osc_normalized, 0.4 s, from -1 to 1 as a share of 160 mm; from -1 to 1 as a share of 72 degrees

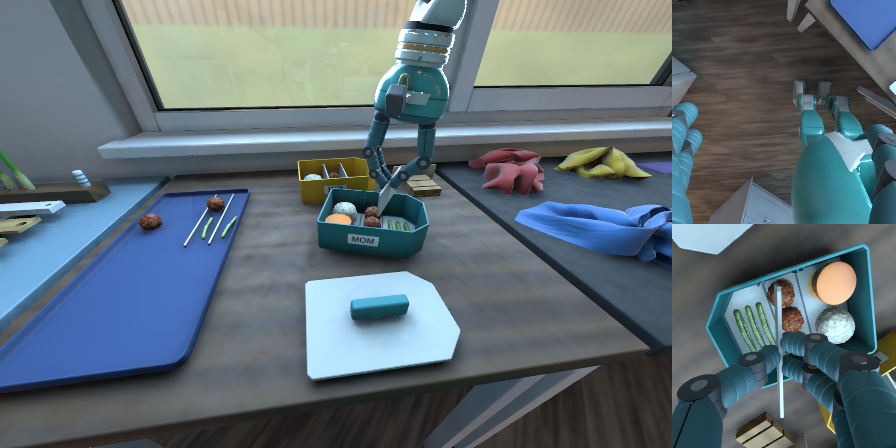R 340 -360 117, 10 3 -99, 94 33 10, 0, tips 0 -10 145, 12 5 146, -12 4 147. L 298 239 424, 0 0 -100, 0 -100 0, 126, tips 0 75 145, 12 -74 147, -12 -74 147. Base. Head -46 36. Camera 169 -63 265, 57 -58 -58, -72 -70 0

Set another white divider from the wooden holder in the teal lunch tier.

[0.013, 0.013, -0.062, 0.011, 0.004, 0.036, 1.00, 0.000, -0.008, 0.002, 0.000, 0.000, 0.000, 0.000, 0.000, 0.000, 0.000, 0.000, 0.000, 0.000, 0.000, 0.000, -1.00, 0.000, 0.000, 0.000, 0.000, 0.000, 0.000, 0.000, 0.000, 0.000, 0.000, 0.000, 0.000, 0.000, 0.000]
